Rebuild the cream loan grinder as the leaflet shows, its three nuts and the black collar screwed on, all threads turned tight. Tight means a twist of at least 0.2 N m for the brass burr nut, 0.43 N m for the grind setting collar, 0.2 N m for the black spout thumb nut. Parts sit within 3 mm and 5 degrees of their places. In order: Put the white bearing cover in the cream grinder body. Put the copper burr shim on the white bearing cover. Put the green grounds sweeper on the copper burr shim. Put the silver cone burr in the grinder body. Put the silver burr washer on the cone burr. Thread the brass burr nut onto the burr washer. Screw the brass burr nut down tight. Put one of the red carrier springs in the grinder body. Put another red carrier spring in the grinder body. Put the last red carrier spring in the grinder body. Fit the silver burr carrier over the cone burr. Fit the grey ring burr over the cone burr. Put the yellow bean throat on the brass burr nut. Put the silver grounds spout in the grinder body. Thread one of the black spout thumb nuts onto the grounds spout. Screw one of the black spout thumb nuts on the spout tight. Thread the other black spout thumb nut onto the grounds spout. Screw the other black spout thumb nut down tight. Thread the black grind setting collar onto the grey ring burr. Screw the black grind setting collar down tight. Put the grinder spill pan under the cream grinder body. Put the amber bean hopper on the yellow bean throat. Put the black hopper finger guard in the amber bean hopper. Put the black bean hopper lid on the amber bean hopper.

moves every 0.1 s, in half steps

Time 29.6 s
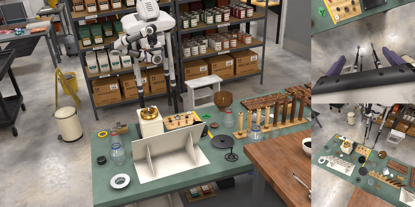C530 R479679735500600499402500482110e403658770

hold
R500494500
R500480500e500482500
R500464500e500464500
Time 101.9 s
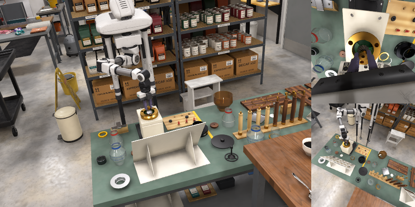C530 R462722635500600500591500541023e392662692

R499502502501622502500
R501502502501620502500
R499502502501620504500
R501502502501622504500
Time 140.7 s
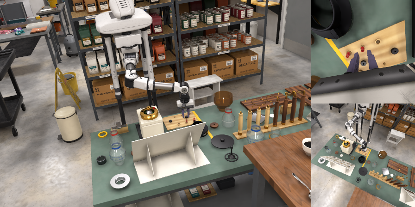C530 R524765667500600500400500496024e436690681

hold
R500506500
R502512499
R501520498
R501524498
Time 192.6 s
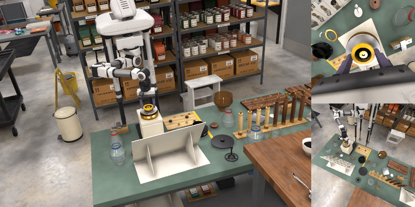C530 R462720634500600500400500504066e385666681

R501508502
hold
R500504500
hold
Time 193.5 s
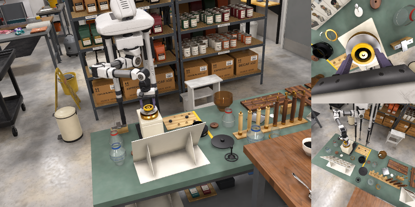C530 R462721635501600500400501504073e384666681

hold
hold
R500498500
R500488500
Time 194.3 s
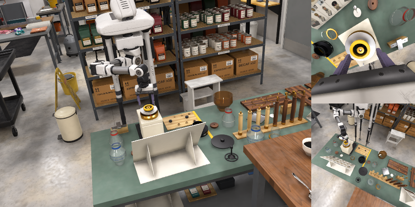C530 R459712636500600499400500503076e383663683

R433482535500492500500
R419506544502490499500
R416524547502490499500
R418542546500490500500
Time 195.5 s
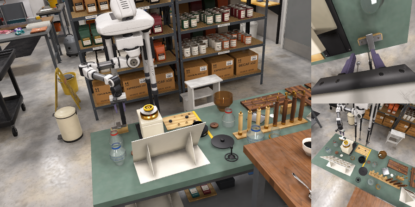C530 R409740663500600500402500481046e349679729

R442566530500494500500e485540565
R462572520500494500500e491542545
R481574512e498538521
R493558504
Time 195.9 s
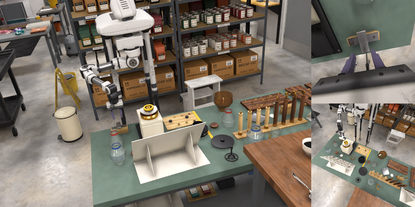C530 R401755667500600500402500478046e346687739

R498538501
R500520500
hold
hold
hold
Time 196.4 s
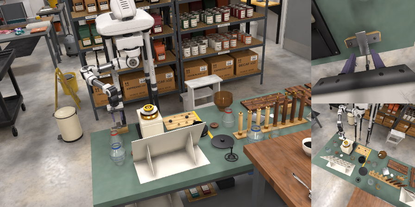C530 R401758667500600500402500478046e347689739

R498504501
R496512501
R494522502
R494528500
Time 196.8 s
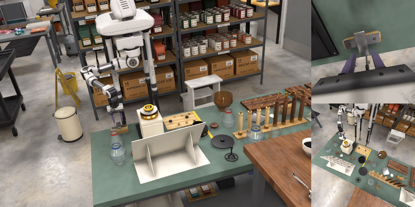C530 R400762667500600500402500478046e347690739

R496528499
R500526500
R502520501
R500514500
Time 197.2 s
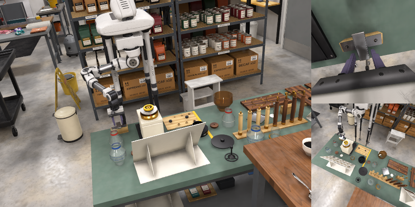C530 R400767668500600500402500478046e347693739

hold
hold
R500500500500500500460
R500500500500500500460
R500500500500500500460
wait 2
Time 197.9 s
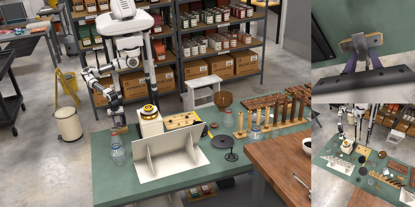C530 R400767667500600500402500478032e347693739

R500500500500500500468
hold
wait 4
R500488500
R500474500e499494502
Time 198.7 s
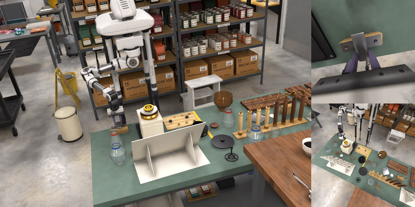C530 R400766667500600500402500478031e347692739

R502452499e497482503
R506434500e498472499
R516418499
R529414499
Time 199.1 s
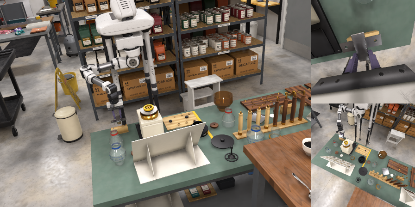C530 R403751667500600500402500478031e346687739

R546416499
R560422498
R573428499
R579434497
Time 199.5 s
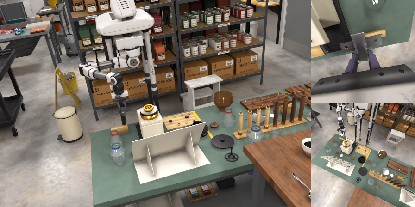C530 R416735667500600500402500478031e348678730

R585440497
R589446496500500500500
R593456497
R595468496
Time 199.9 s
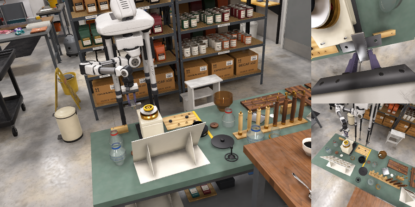C530 R435724666500600500402500478031e355671713

R597482495
R593494497500500500500
R575512498
R554524498
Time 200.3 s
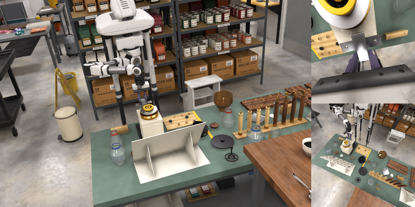C530 R453725666499600500402499478031e367668697

R527526500
R510522499
R500512500
hold
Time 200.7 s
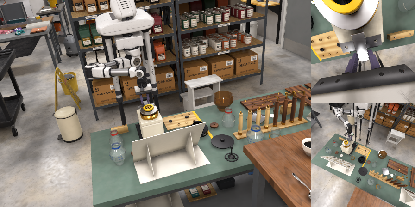C530 R455728666500600500402500478031e369670694

hold
R500500500
hold
R499500502
R497502503
R497506503
R498510501
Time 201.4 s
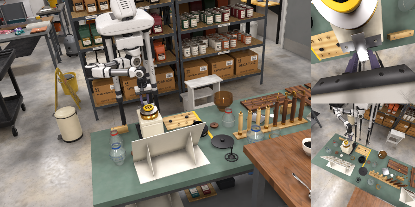C530 R455729666500600500402500478031e369670694

R498514501
R500516500
R501518502
R500518500
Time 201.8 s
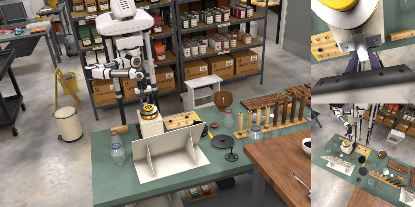C530 R455732666500600500402500478031e369672694

R500514500
R500508500
R500504500
hold
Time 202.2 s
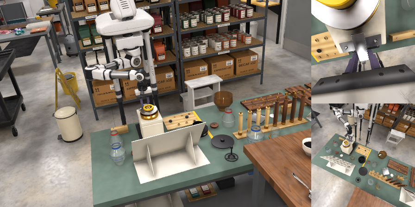C530 R455735666500600500402500478031e368673694

hold
R500502500501500502510
R500502500501500502509
hold
hold
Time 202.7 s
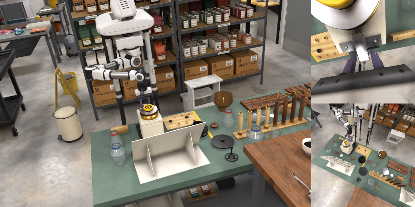C530 R455735666500600500402500478040e368673694

R500492500
R498480501
R504462501e500488500
R511446503500498500500
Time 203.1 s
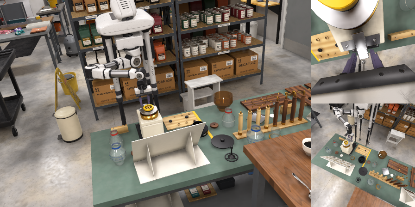C530 R455731666500600500402500478040e369671694

R533448506500496500496
R560466513500492500500
R585494518500490500500
R596518521500488500500
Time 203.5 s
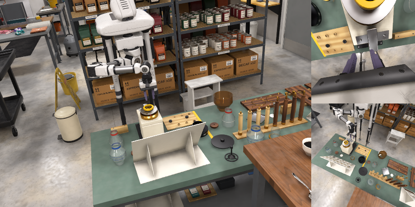C530 R467723669500600500404500473040e378667686

R592542520500488500500
R579564520500490500500
R564584516499492498500
R552596513499492498500
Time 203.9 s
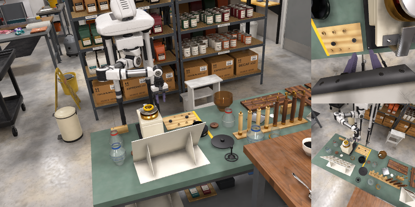C530 R484736673499600500406499466036e394672675

R545602511499494498500
R541604510500496500500
R534598508500496500500
R525588507499496498500e527556492
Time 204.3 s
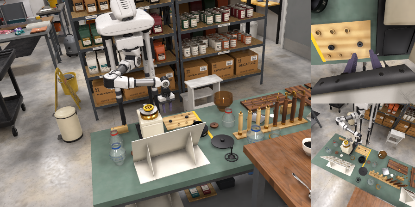C530 R493758675499600500407499463036e404683670

R514568504
R505546503
R500524500500500500500
R500510500
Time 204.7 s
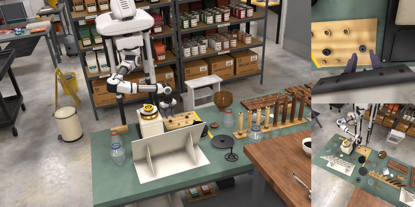C530 R494768675500600500408500462036e406690669

hold
hold
hold
R499506498
R501514498
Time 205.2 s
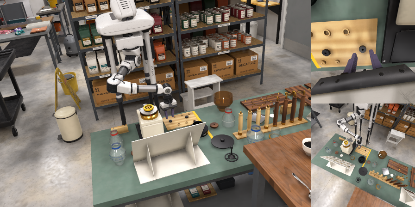C530 R494769675500600500408500462036e406690669

R503524497
R504530499
R500526500
R500516500
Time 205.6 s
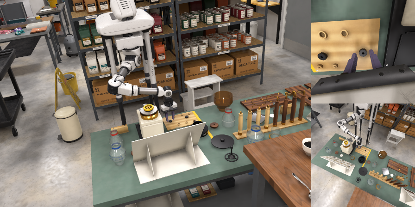C530 R495775675500600500408500462036e408693669

R500508500
hold
R500500500
R500498500500500500464
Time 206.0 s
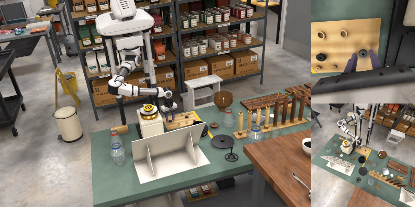C530 R495776675500600500408500462036e408693669

hold
R500500500
hold
hold
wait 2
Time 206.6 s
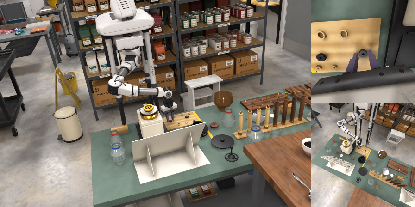C530 R495775675500600500408500462023e408693669

hold
hold
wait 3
R500490500
R499478498
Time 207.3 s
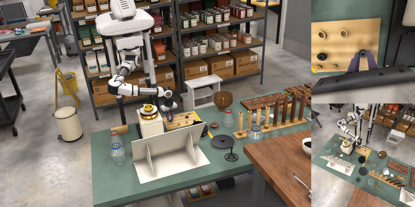C530 R495774675500600500408500462022e408693669

R495456497500496500500
R490436495500492500500
R480420489500486500500e473456506
R473410485500482500500e464452511
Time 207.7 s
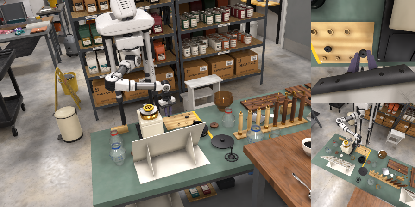C530 R492760673500600500411500455022e404685670

R468404485502478499500
R466402483502476499500
R463404482500474500500
R463404480500472500500
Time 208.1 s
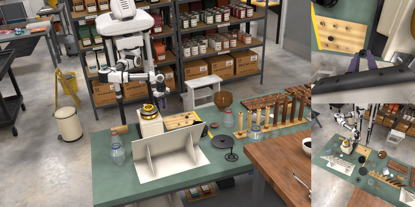C530 R484739670501600500420500439022e395674674

R458408477501470502500
R451416475501466502500
R441434472500458500500
R436454469500454500500
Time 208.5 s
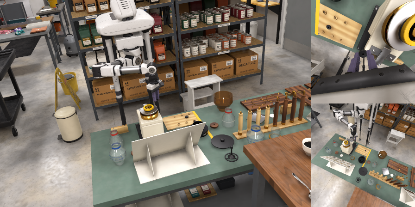C530 R473723665500600500440500420022e385666680

R446486473500460500500
R461512481500472500500
R480524489500484500500
R493522496
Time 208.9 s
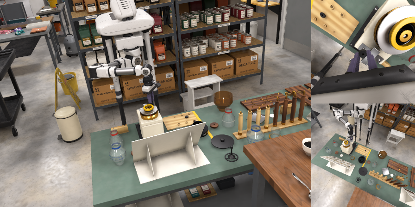C530 R466725661500600500456500410022e379668685

R500514500
hold
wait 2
R500502500
R499504498
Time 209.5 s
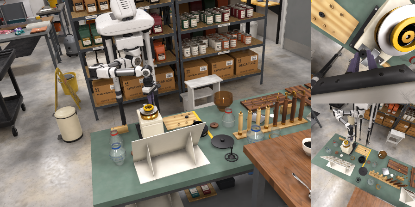C530 R466726661500600500456500410022e379669685

R499508498
R502512499
R502514499
R502514499
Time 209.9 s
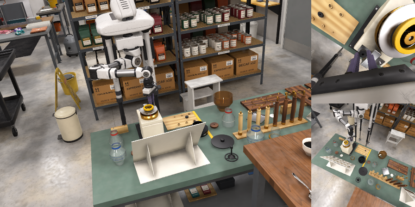C530 R467728661500600500456500410022e379670685

R500512500
R500516500
R500518500
R500512500
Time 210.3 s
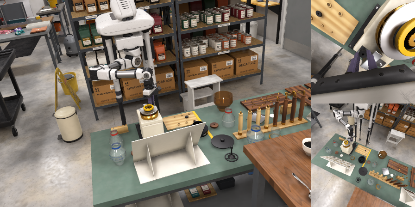C530 R466731661500600500456500410022e379671685

hold
R501504498
hold
hold
R499502498500550500500
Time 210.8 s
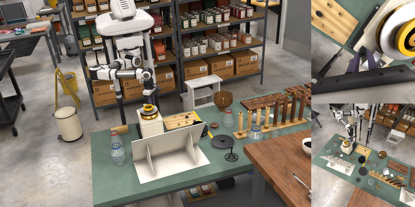C530 R466731661500600500456500410022e379672685

R500502500501598502500e500494500
R500500500501620502500
R498500501501622502500
R498500499499622502500
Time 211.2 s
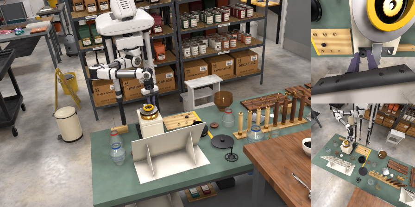C530 R466731661500600500405500468022e379669685

R498500499499622502500
R498500499501622502500
R496500501501620502500
R496500501499620502500
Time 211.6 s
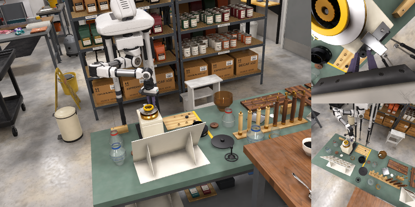C530 R467731661501600500415501552022e379665685

R496500501501622504500
R496500501501622504500
R496500501501620504500e504482501
R494500502501620504500
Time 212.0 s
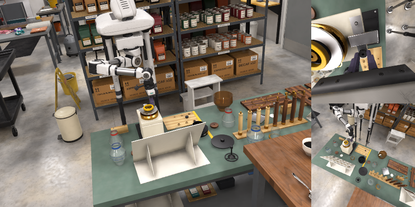C530 R467731661501600500486501599022e380661686

R495500504501622504500
R495500504501622504500
R495500504503622503500
R495500504503620503500
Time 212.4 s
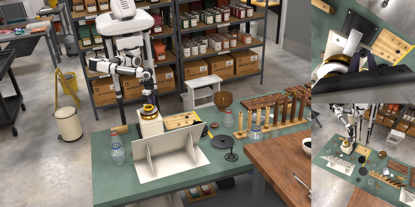C530 R467731661501600499568500573022e381656687

R497502505503620503500
R497502505501622504500e504486501
R497502505501622504500e499506498
R497500505502620501500
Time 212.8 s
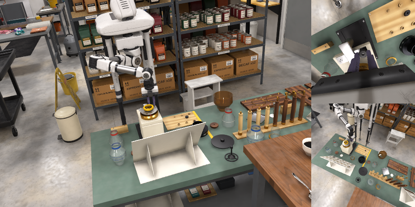C530 R467731661500600499600499494022e382653687

R497500505502620501500e502494501
R499500504503622503500e501508496
R499500502502622501500
R499502502502620501500e506488500
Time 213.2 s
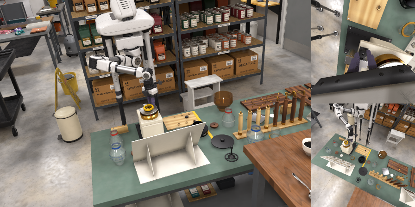C530 R466731661501600499559499419022e382653687

R499502502501612502510
R499502502502572501509
R499502502502528501500
hold
